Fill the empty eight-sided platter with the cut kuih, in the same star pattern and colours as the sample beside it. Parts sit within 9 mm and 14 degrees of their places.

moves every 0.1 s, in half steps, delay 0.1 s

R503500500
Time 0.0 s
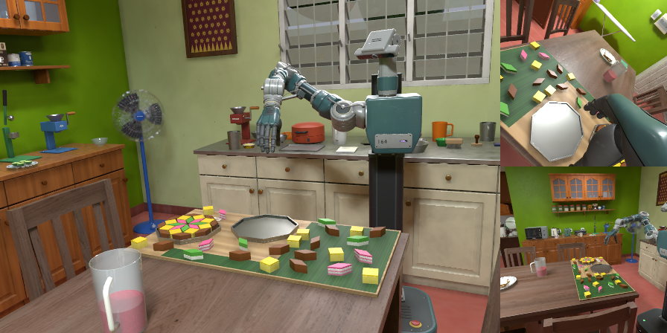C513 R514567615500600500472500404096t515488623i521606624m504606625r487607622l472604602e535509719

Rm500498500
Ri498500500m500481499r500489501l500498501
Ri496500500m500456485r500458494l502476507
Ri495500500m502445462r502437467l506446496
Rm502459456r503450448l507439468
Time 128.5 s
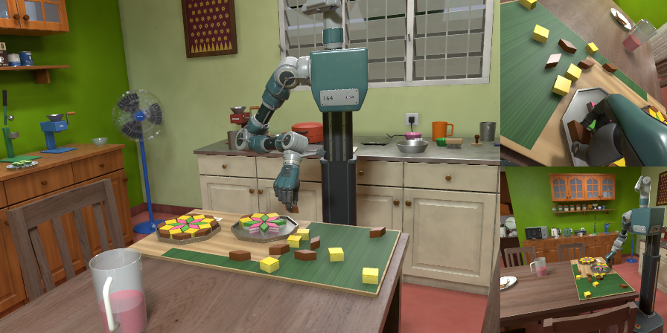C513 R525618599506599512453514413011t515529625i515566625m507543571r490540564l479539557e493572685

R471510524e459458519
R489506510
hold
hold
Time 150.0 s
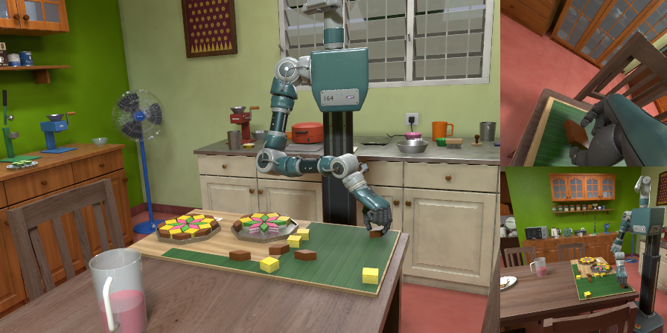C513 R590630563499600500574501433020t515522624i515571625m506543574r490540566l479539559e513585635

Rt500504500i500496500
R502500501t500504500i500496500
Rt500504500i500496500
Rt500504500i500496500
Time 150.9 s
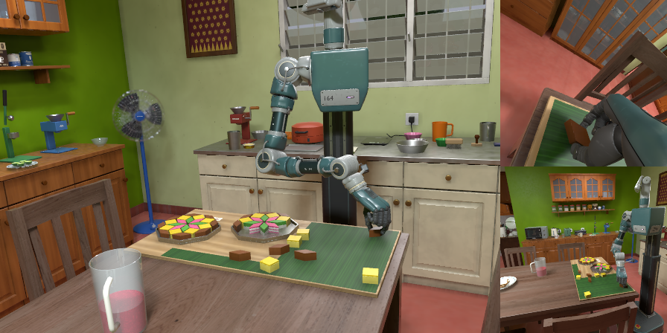C513 R590629563499600500574501433013t515527625i515565625m506544573r490540565l478539558e513585635

R482460510498480496500
R461456518496470495500i500497500r500501499
R439460526496464495500
R416468532497460493500
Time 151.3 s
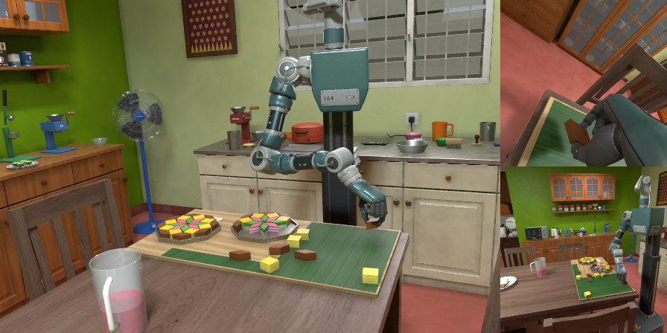C513 R584621565501600498584498445012t515528624i515565625m506544571r490540564l478539558e501581634

R401476537498460492500
R392486541498460492500
R392496544498460492500e406436538
R394500542498460492500e422440538
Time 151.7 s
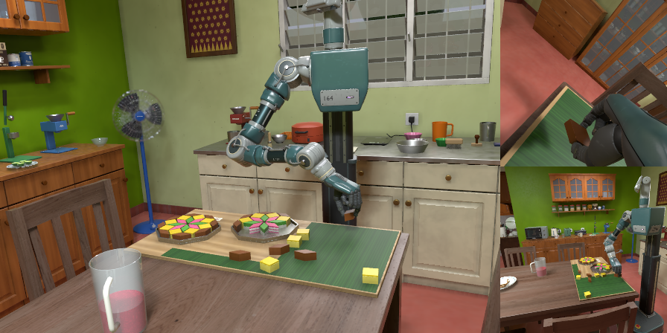C513 R564617572507600497595492470011t515528624i515565626m506544571r490541563l478539558e480568639

R395502540500460493500
R393500539500460493500
R393500539500458493500
R397504540501458491500
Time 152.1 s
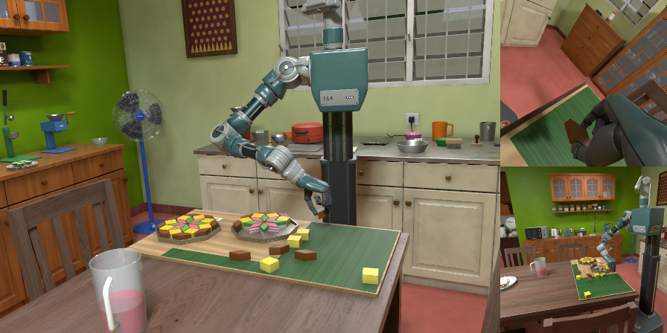C513 R543617580513599499599487497011t515528624i515565626m506544571r490541563l478539558e468558646

R405508535503460492500
R426512527503460492500
R451512519501462494500
R478508510502474497500
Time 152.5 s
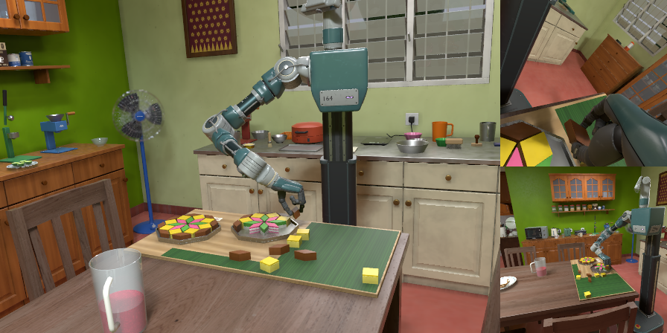C513 R525619587519598504595481523011t515528624i515565626m506544571r490541563l478539558e465554647

hold
hold
hold
hold
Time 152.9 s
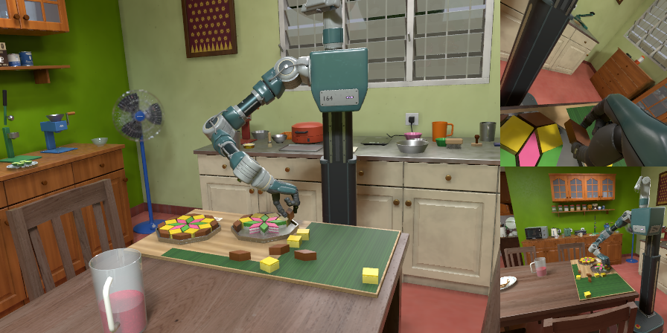C513 R523619588519598507593480531011t515528624i515565626m506544571r490541563l478539558e466554645

R503506502
R503516502501498503500
R505528503
R506534501
R506532501
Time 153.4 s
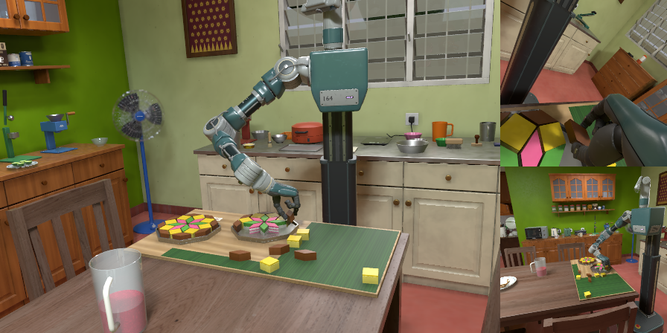C513 R523622588518598507593480532011t515528624i515565626m506544571r490541563l478539558e467555645

R505524503
R503512502
hold
R502500501
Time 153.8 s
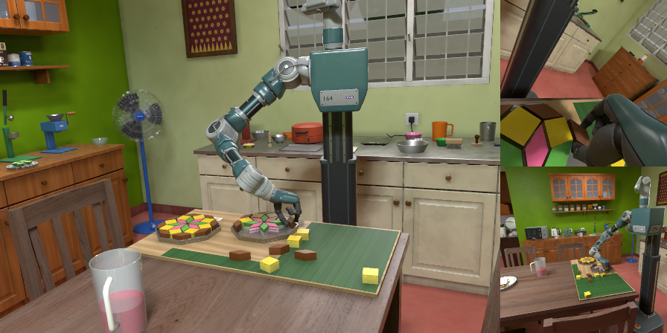C513 R524628588518598508593480531011t515528624i515565626m506544571r490541563l478539558e468558644

hold
hold
R502500501t499501500i500498500
R502502501t500499500i500500501
Ri500501500
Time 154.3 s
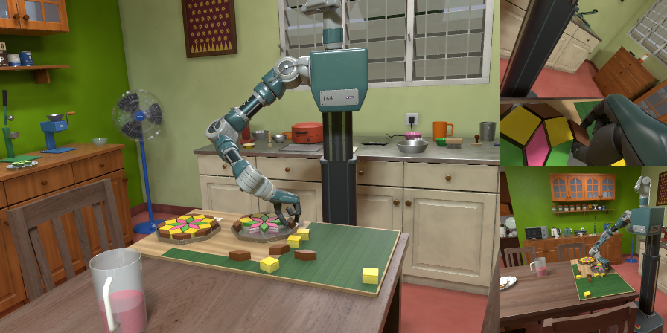C513 R524628588518598507593481532011t515528624i515565626m506544571r490541563l478539558e468558644

R503502502t500498500i500502500
R503500502t500498500i500503499
R502494501t500497500i500503500
R502480501t500492500i500509500m500500501r500500501l500500501
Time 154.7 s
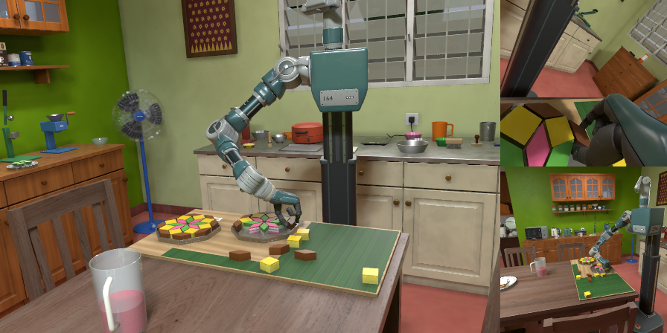C513 R524628588518598507593481532015t515526624i515567626m506544571r490541563l478539558e469558644

R502464501500502500500t500487500i500513500m500500502r500500502
R503462495499508502500t500488500i500513499l500500502
R502470485497518505500m500500502
R502484471497526508500r500499501l501500501
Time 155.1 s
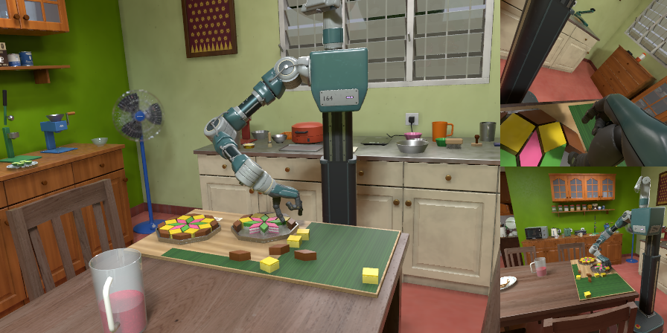C513 R524622587518598506594481528034t515513624i515581625m506544573r490541565l478539559e467556645

R500492458499532509500
R502496440498534511500
R502498428498536511500
R502500421498536511500
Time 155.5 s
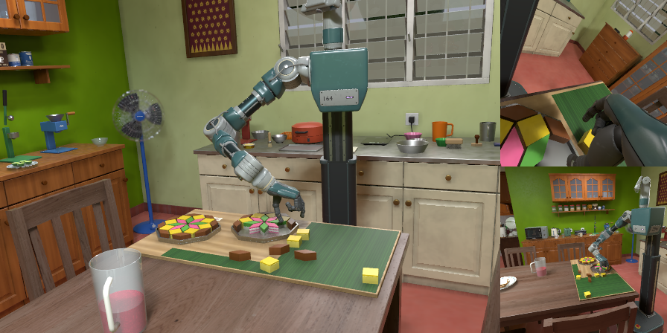C513 R524621576511599501599489504037t515511624i515583625m506544574r490540566l479539560e467556643

R502500421498536511500
R503506424500534512500e513508464
R503512431500534512500
R503514446501536510500
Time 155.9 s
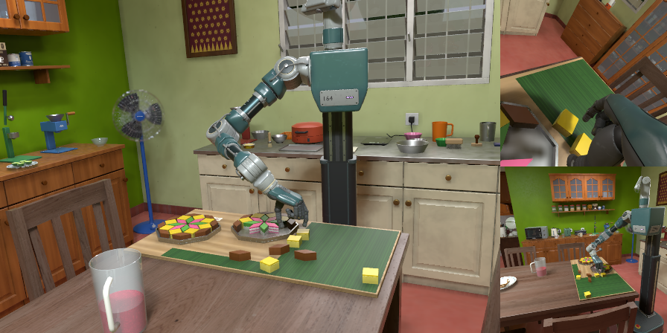C513 R523622560503600500598497480037t515511624i515583625m506544574r490540566l479539560e470558636

R503512464501534510500
R502508482500522507500
hold
hold
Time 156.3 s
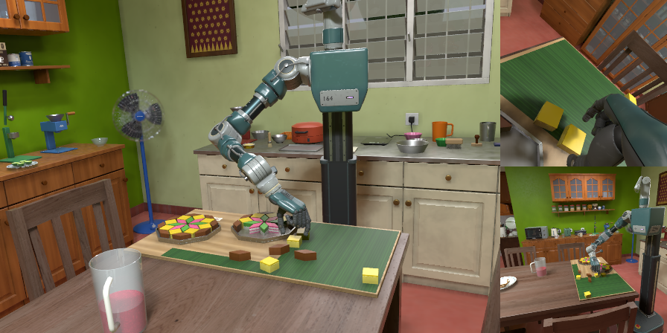C513 R523624555499600500594501465037t515511624i515583625m506544574r490540566l479539560e472559635

hold
R502514504t500506500i500495500
R502526504500498500500
R502530504i500495500
R502522501t500504500i500496500
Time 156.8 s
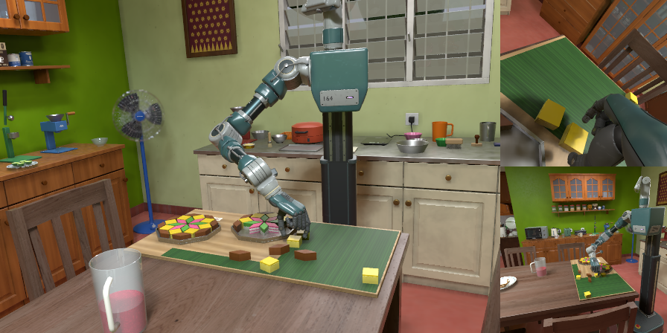C513 R523627555499600500594501465031t515515624i515579625m506544574r490540566l479539560e472560635

R502514501t500503500i500495500
Rt500503500
R502500501500500500500t500504500i500496500
Rt500504500i500496500
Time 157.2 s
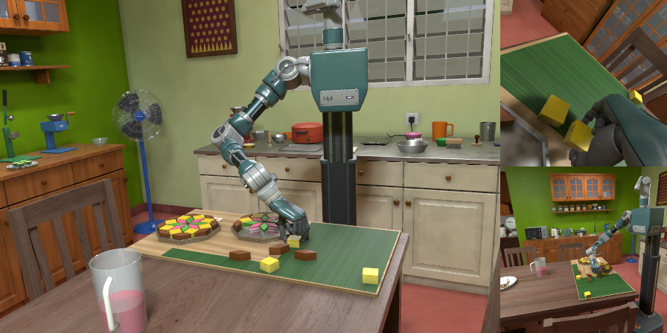C513 R523630555499600500594501466025t515519624i515574625m506544574r490540566l479539560e474561634

Rt500504500
Rt500501500i500499500
R502496501t500502500m500500499r500501499l500500499
R502494501t500503500i500498500m500500498r500501498l500500498
R502488501m500500497
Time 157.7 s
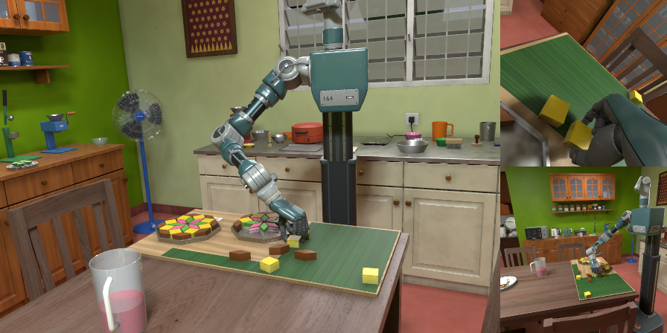C513 R523630555499600500594501466022t515521625i515572625m506544574r490540566l479539559e473561634

R503480502t500503499i500497499r500500498l500500498
R502468504501508503500t500503499i500496499
R502458508503516507500
R500456514505526510500i500497500
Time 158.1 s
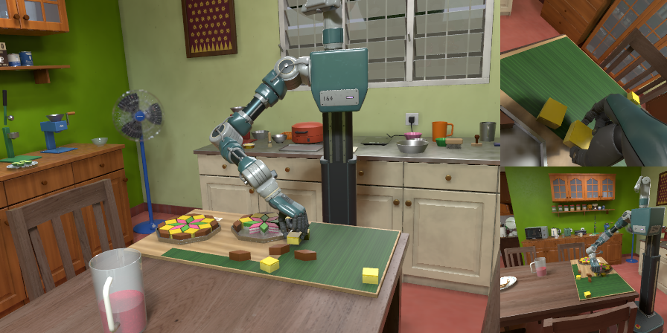C513 R523626555499600500593501464020t515522624i515571625m506544571r490540563l478539557e472560635

R501458522506532513500
R498466529506534513500
R498474534507534511500
R496486537510534511500
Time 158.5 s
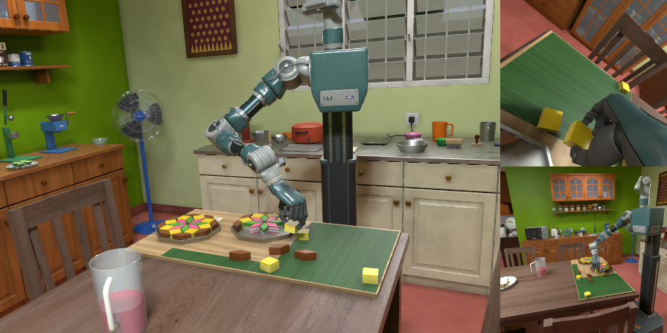C513 R522618559491599505584510447020t515523624i515571625m506544571r490540563l478539557e468556639

R497494536510534511500
R496500537511534512500
R497500536510534511500
R494500536511534509500
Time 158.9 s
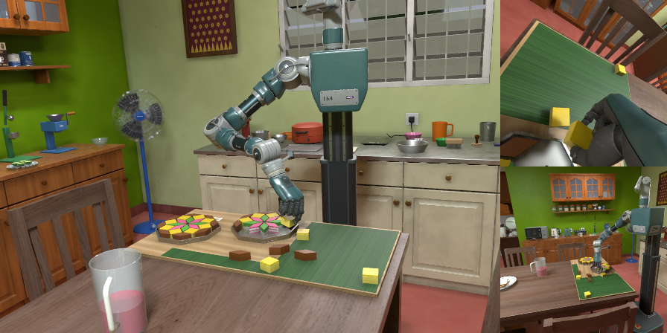C513 R521616566486598514568520430020t515523624i515571625m506544571r490540563l478539557e467555644

R495500535511534509500
R495500535514534508500
R497502531514534508500
R497506524515534507500
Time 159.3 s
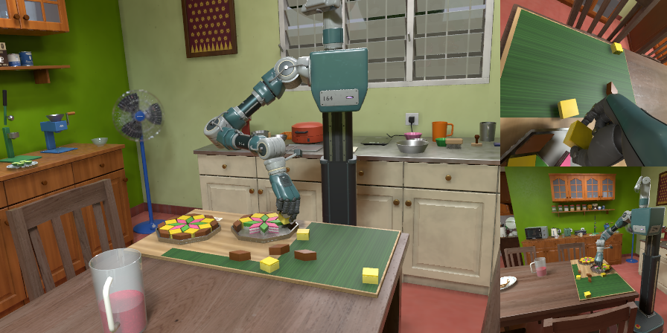C513 R519617575485595526546531417020t515523624i515571625m506544571r490540563l478539557e467556648

R498510515513532506500
R499508509508520505500
R502504504503508502500
R503500502
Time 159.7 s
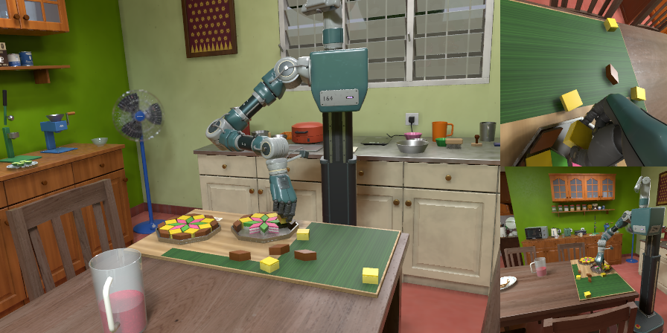C513 R518618578487593535529538412020t515523624i515571625m506544571r490540563l478539557e468558648

R502500501500500500500
hold
hold
R501506506
R500514512500498500500
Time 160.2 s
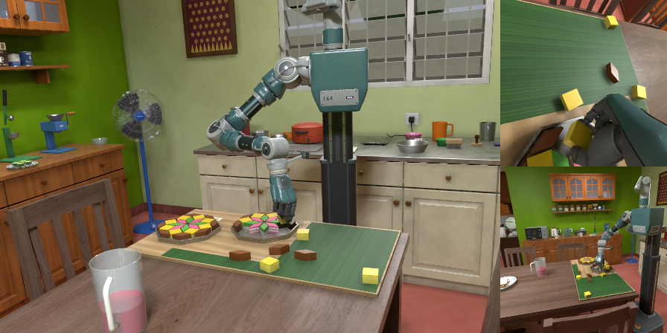C513 R518618578487592536529538412019t515523624i515571625m506544571r490540563l478539557e468558648

R498524515
R498530515
R499530513
R500524512
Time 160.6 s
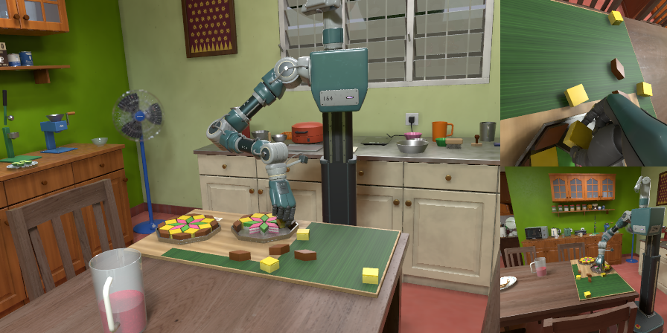C513 R518623580487592536530538413019t515523624i515571625m506544571r490540563l478539557e468558650

hold
R501504503
hold
hold
hold
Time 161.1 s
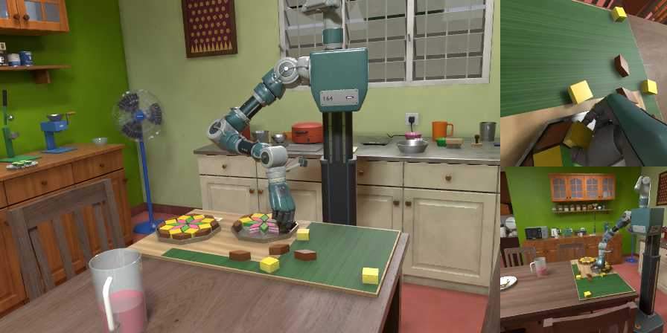C513 R517626581487592536530538412019t515523624i515571625m506544571r490540563l478539557e469559651

R502502504t499501500i500498500
R502504504t500499500i500499500
Ri500501500
Rt500498500i500502500
Rt500498500i500503500
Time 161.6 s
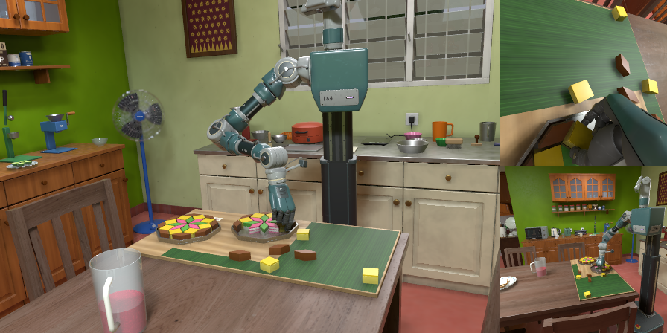C513 R517627582487592536530538412021t515522624i515572625m506544571r490540563l478539557e469559652

Rt500497500i500503500m500500501r500500501l500500501
Rt500497500m500500502r500500502
Rm500500503l500500502
Ri500501500r500500502
R502490501t500495500i500505500
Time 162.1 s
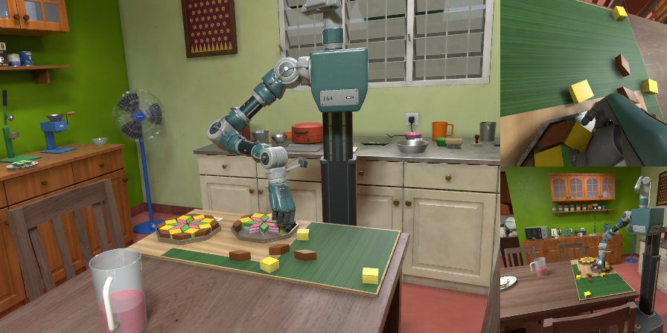C513 R517626582487592536530538412026t515518624i515575625m506544573r490540565l478539558e469559652

R502474501t500493500i500507500l501500501
R503466499496504500500
R507472497492512497500
R514484492486522496500
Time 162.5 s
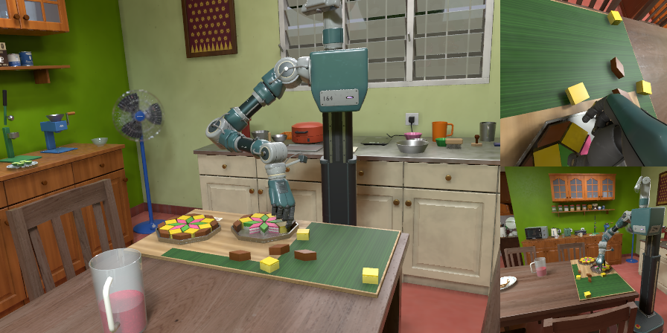C513 R517622581488593534528536411036t514512624i515582625m506544574r490540566l479539560e468558652

R522492483482528496500
R533496474476532497500
R543498465476534497500e533536504
R547502463475534498500
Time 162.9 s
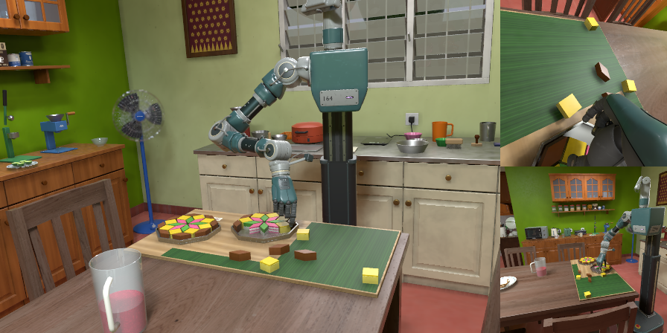C513 R522621577496597523511523403036t514512624i515582625m506544574r490540566l479539560e470560655

R545510462476534501500
R540516471476534501500
R530516479476534504500
R518510490481528504500
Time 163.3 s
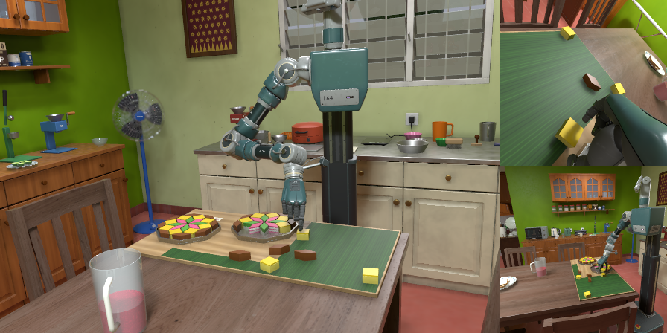C513 R531623569500600507488507401037t514512624i515582625m506544574r490540566l479539560e480570655

R509504496
hold
hold
hold
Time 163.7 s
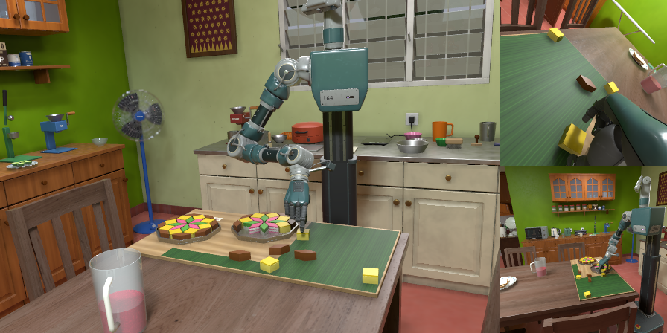C513 R532624568499600501479500402037t514512624i515582625m506544574r490540566l479539560e486575657

R500514500t501505500i500497500
R500528500498498499500t501507500i500495500
R499532502i500495500
R501524503t500504500i500495500
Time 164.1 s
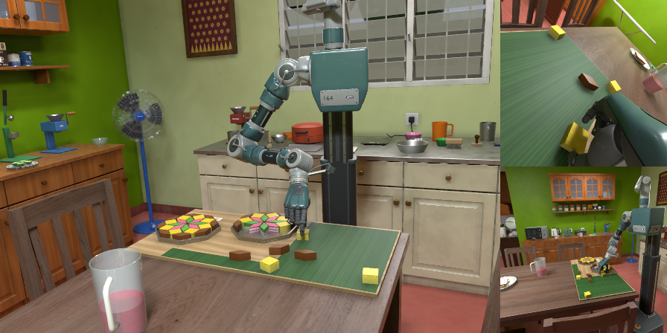C513 R532628568499600500480500402029t515517624i515578625m506544574r490540566l479539560e486575658

R502514501t500503500i500495500
Rt500503500i500495500
Rt500503500i500495500
Rt500504500i500495500
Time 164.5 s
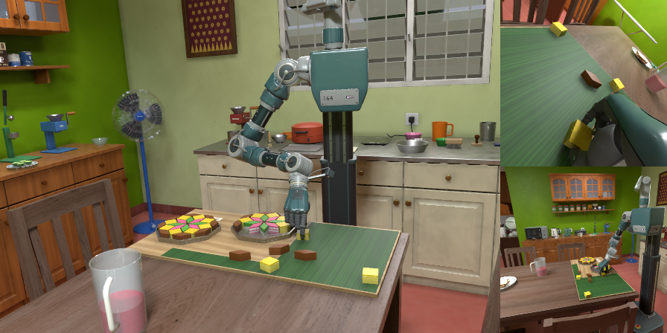C513 R532630568499600500480500402023t515521624i515572626m506544574r490540566l479539560e487575658

Ri500494500
Rt500502499i500497499
R502498501m500500499r500500498l500500499
R502496501m500500498l500500498
R502488501t500502500m500500497r500500498
R501480503
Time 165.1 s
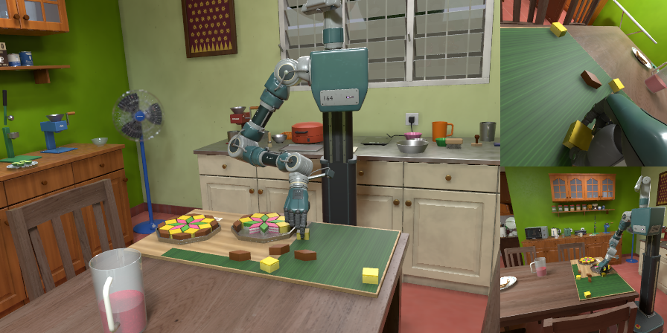C513 R532630568499600500480500402021t515521624i515570625m507544573r490540565l479539559e487575658

R493468503503502499500
R482460505507506500500
R464456508511508497500r500501499l500500499e466476490
R449458513514510497500
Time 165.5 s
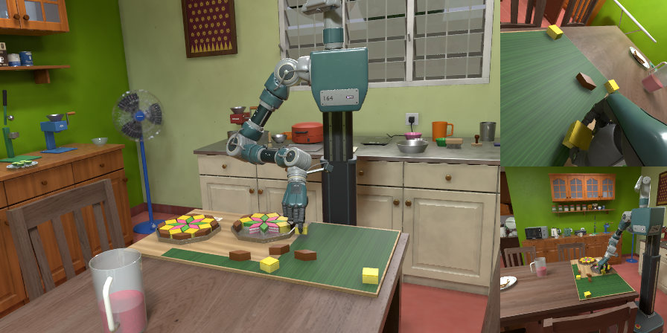C513 R530624568500600502478502402021t515521624i515570625m507544571r490540564l479539558e485574658

R427464518515510495500
R415474522517510496500
R406486526517512496500
R407494524514512497500
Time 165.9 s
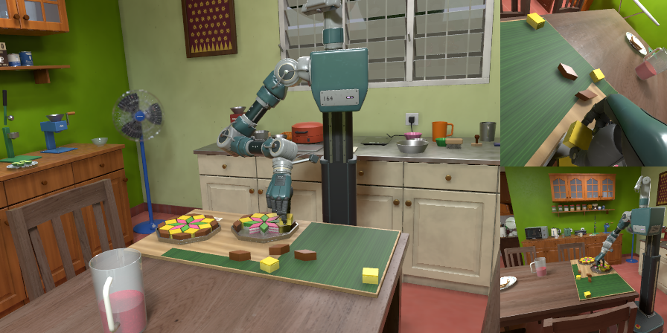C513 R517617572503599512471512405021t515521624i515570625m507544571r490541563l478539557e475566659

R405498523514512497500
R405500523515510495500
R408500523515510495500e459436517
R416500521515512495500
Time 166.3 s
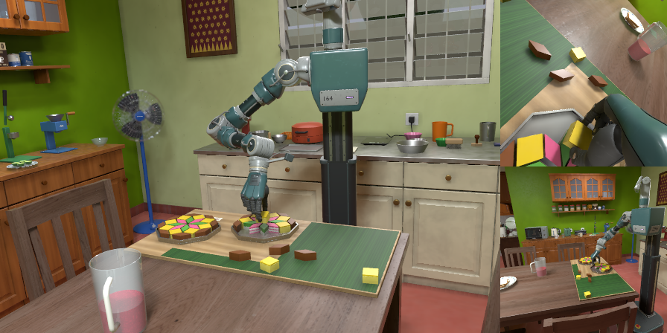C513 R495617577508597523464524410021t515521624i515570625m507544571r490541563l478539557e465552664

R436502516513512494500
R458508511513510494500
R480508506509506496500
hold
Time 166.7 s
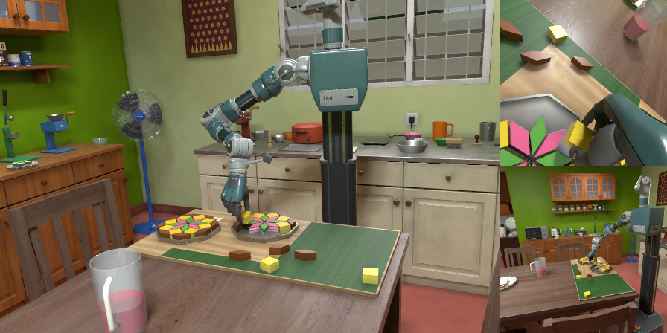C513 R484617580514594530459533415021t515521624i515570625m507544571r490541563l478539557e462547665

hold
R502498501499500502500
R502498501
hold
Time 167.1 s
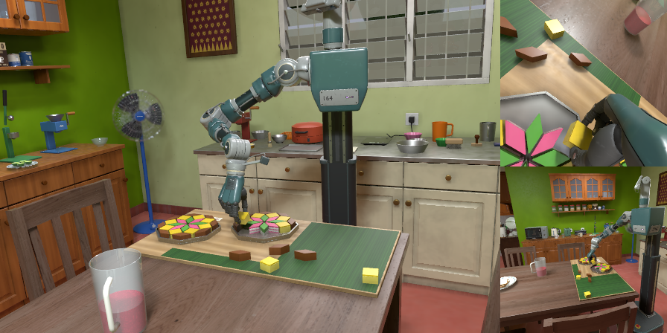C513 R483618581514594532458535416021t515521624i515570625m507544571r490541563l478539557e462547664

R503502502
R502510504498498499500
R505520508
R504530512
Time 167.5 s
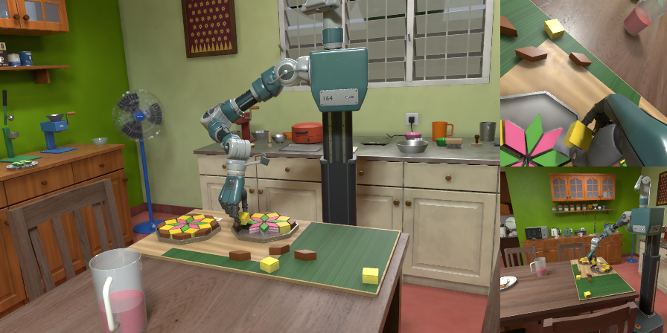C513 R483619581514594531458534416021t515521624i515570625m507544571r490541563l478539557e462547665

R509532513
R507528511
R506518506
R504510505
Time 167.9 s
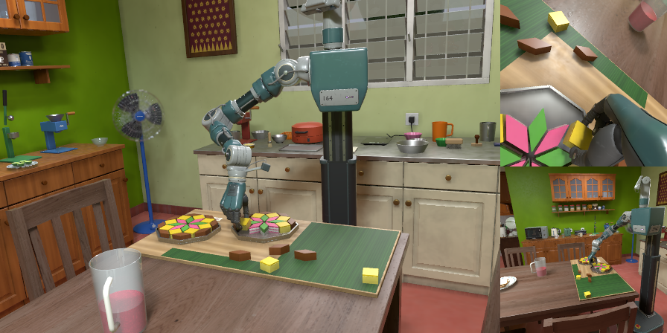C513 R483625583514594531459534416021t515521624i515570625m507544571r490541563l478539557e463550666

R503502502
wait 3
R502500501i500499500
R502502504t500501500
Rt500499500i500501500
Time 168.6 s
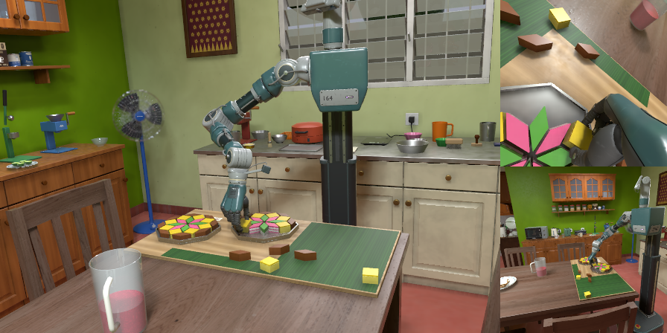C513 R484626583514594531459534416021t515521624i515570625m507544571r490541563l478539557e464550666

Rt500498500i500501500
Rt500497500i500502500
R502494501t500497500i500503500
R502480501i500504500m500500502r500500502l500500501
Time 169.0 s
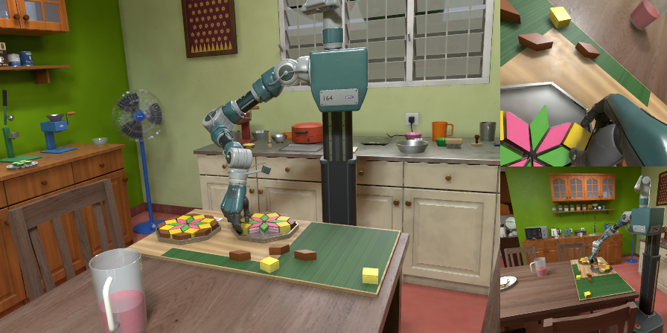C513 R484626584514594531459534416023t515520624i515572625m507544571r490541563l478539557e464550667

R503466499l500500502
R503468492496502502500t500499500i500502500m500500503
R502478478492504505500r500499501
R502490456489504507500r500499501l501500501
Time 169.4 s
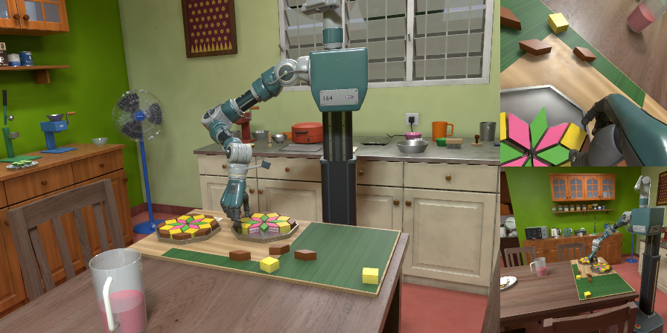C513 R484621582514595529458532415027t515518624i515576625m507544574r490541565l478539559e463548666

R501494434486504508500
R500498413485504509500
R499498396483504508500
R500500387483506508500
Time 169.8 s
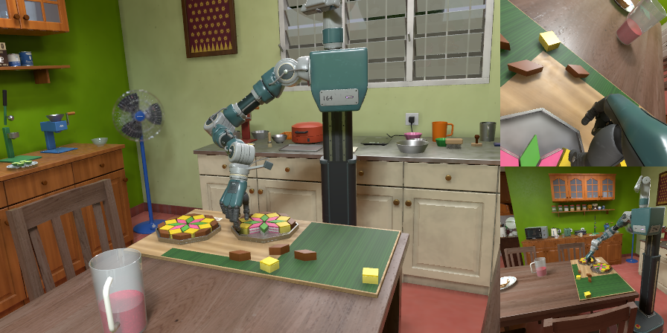C513 R483620571510597521454523414027t515517624i515576625m507544574r490540566l479539559e466555661

R501500385485506509500
R502506391485506509500
R502510400484504511500
R501514423484504511500
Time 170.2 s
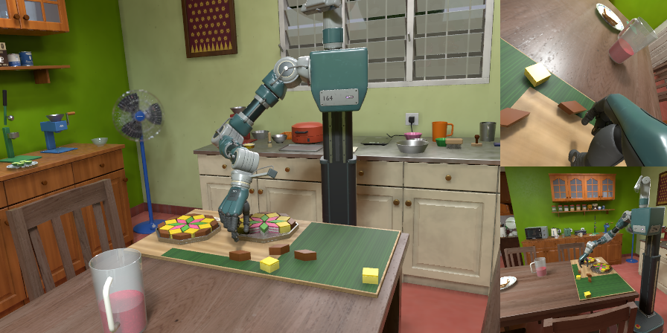C513 R483621547505599511450512414027t515517624i515576625m507544574r490540566l479539559e474564645

R501514449484504511500
R500510477
R501504494
hold
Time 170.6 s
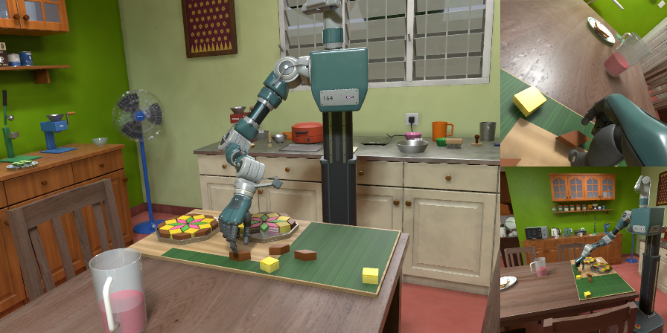C513 R483624535499600502448501415028t515517624i515576625m507544574r490540566l479539559e480568637

R502498501
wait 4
R502498501
hold
hold
R501512503t500505500i500495500e497500501
R499526502497502501500e502502501
R499532502
